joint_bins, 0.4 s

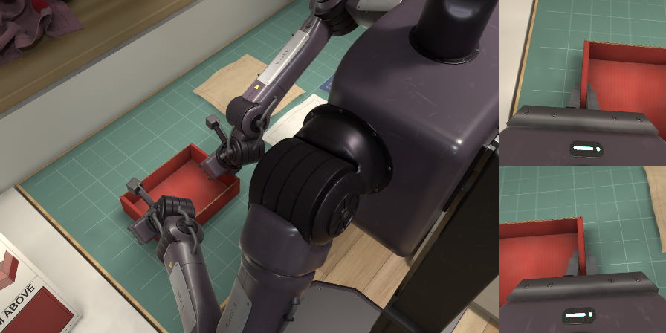R joints 67 10 -118 86 -42 -56 -24, 478 4 28, 61 -1 -79, 0 -100 1, 10. L joints -11 36 -27 104 -1 -48 -136, 464 223 25, 58 1 -81, -1 -100 -1, 9. Torso joints 821. Base. Camera -75 503 979, 39 -47 -79, -74 -67 3

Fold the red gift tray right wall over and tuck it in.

127 126 127 126 129 126 127 11 128 128 128 128 128 128 128 5 128 128 128 128
